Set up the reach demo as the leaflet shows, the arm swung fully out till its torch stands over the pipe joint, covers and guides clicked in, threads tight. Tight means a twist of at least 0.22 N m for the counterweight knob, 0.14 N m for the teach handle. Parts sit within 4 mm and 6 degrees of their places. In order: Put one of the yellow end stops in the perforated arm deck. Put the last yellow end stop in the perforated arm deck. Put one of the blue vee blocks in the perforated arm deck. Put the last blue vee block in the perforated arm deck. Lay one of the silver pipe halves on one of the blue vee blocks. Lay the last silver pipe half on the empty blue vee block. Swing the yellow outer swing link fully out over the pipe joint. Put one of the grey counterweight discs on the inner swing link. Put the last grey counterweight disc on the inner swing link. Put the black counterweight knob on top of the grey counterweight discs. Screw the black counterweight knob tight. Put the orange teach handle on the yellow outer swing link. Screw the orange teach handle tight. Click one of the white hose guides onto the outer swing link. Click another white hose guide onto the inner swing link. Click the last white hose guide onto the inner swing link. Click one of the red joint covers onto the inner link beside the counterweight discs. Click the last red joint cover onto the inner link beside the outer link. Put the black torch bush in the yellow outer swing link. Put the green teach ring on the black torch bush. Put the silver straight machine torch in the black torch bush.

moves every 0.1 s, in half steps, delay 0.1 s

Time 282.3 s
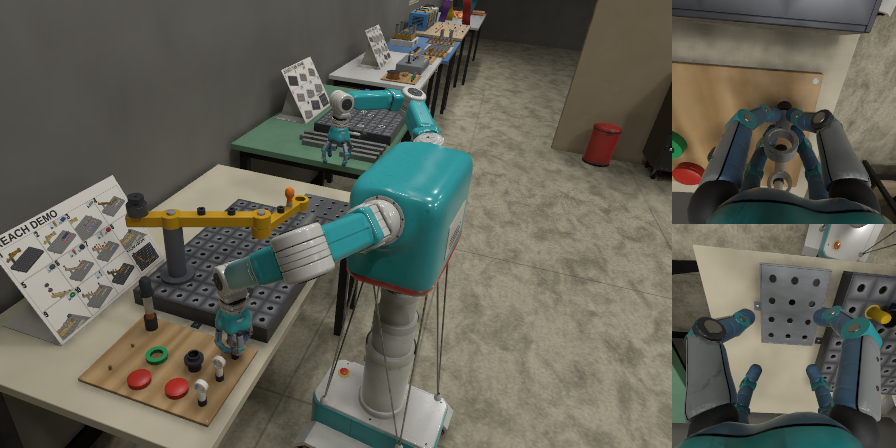C530 R515674667500600500415500448080t500453623i547500623m500547623r453500623e580625696 L455720468500600500586500552014t500512624i514500624m500485624r486500623e495621427

Lt500494498i493500497m500507497r505500498
Lt500488494i483500491m500516492r513500492
Lt500486493i479500489m500520490r517500489
hold
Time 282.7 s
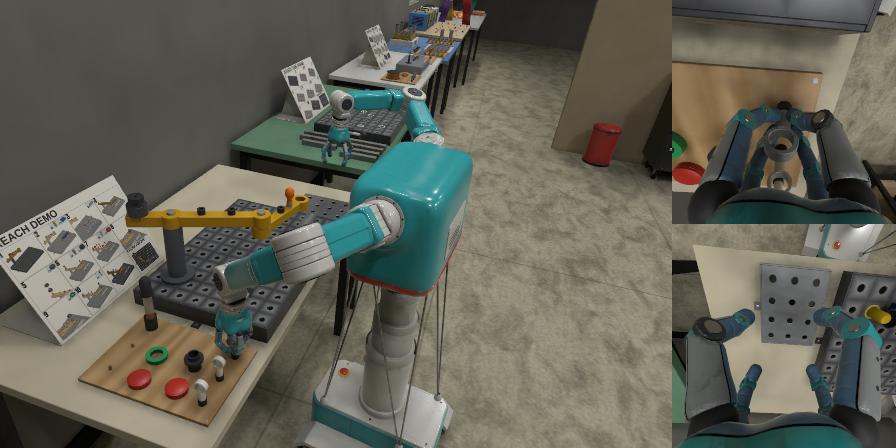C530 R515674667500600500415500448080t500453623i547500623m500547623r453500623e580625696 L455720467500600500586500552012t500511624i513500624m500486623r488500623e495621427

Li481500489m500518490
L501488498
L501478498
L502466501
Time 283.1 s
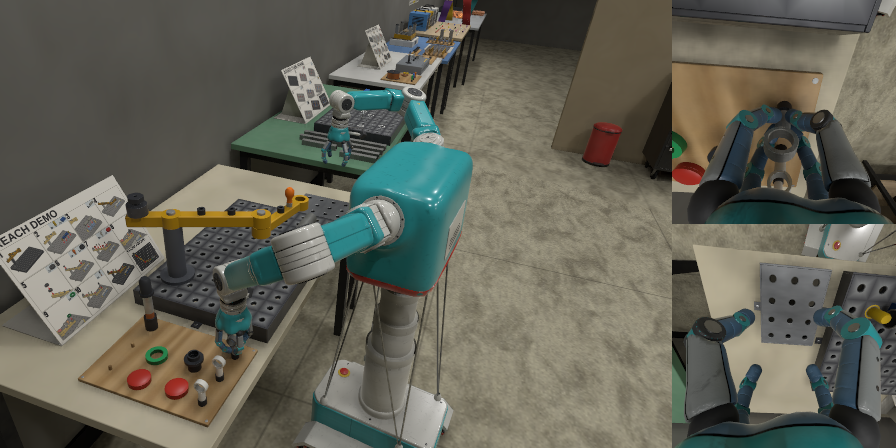C530 R515674667500600500415500448080t500453623i547500623m500547623r453500623e580625696 L455720467500600500586500552011t500511623i512500623m500487623r488500623e495620427

L500460500
L500460500
L503466500
L503478500
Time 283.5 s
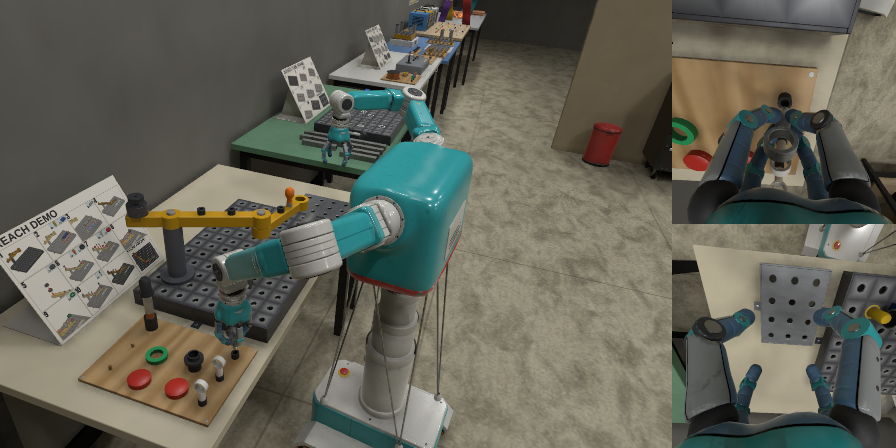C530 R515674667500600500415500448080t500453623i547500623m500547623r453500623e580625696 L455713468500600500586500552011t500511623i512500623m500487623r488500623e498617427

L500490500
hold
hold
L489486509m499519489r515500491
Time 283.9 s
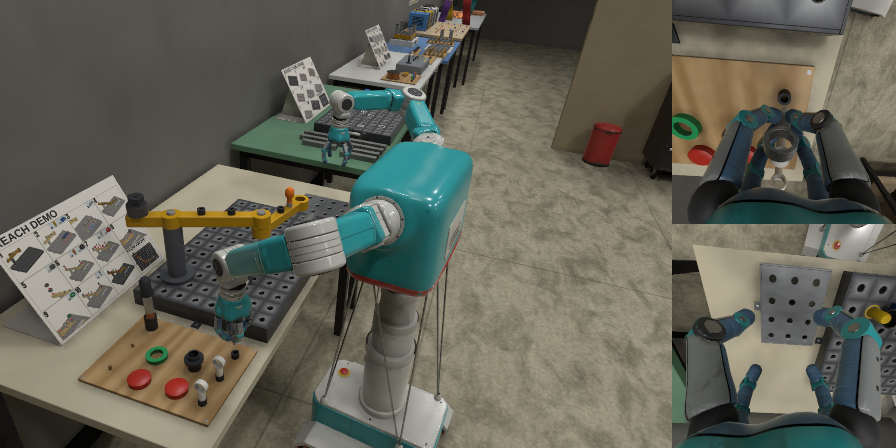C530 R515674667500600500415500448080t500453623i547500623m500547623r453500623e580625696 L455710467500600500586500552011t500511623i512500623m500487623r488500623e500616427

L474474523
L461464538500502500500
L453454550
L450442560500502503500
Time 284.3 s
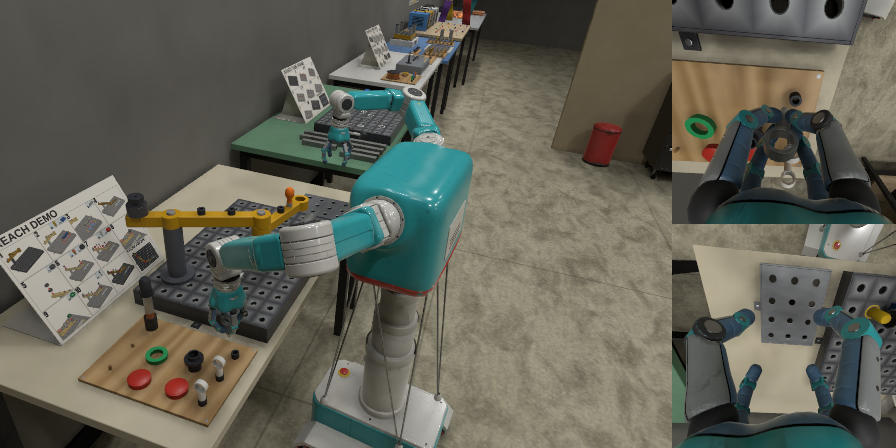C530 R515674667500600500415500448080t500453623i547500623m500547623r453500623e580625696 L450706472500600500586500551011t500511623i512500623m500487623r488500623e496618428

L450434570500504503500
L457428575
L463426577499502502500e441514535
L469424576500504503500e444504541
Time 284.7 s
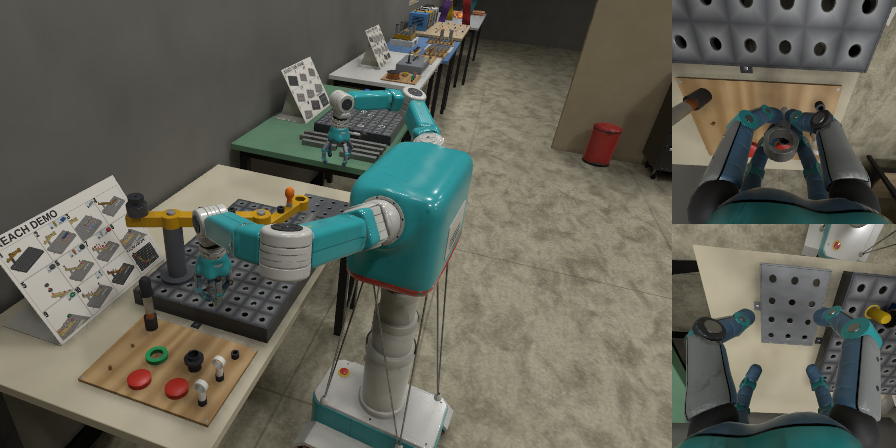C530 R515674667500600500415500448080t500453623i547500623m500547623r453500623e580625696 L439693487499600500587501549011t500511623i512500623m500487623r488500623e485623432

L475422578500504503500
L485422577
L489420578499502502500i481499489m499519489r515499492
L496420578499504502500i481499489m499519489
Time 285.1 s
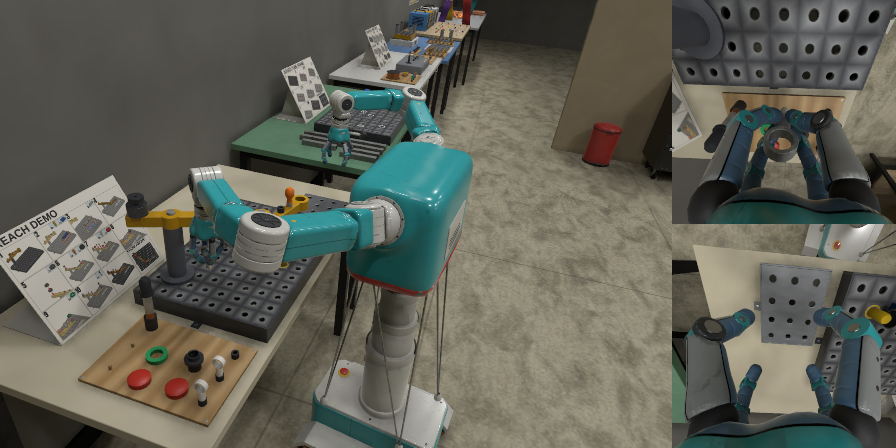C530 R515674667500600500415500448080t500453623i547500623m500547623r453500623e580625696 L433677503497600500588502547011t500511623i512500623m500487623r488500623e473624442

L502420580500504503500i481499489m499519489r514499492
L511422581i481499489m499519489r515499492
L520422580499502502500i481499489m498519489r515499492e466472569
L527424580499504502500i481499489m498519489r515499492e472468571
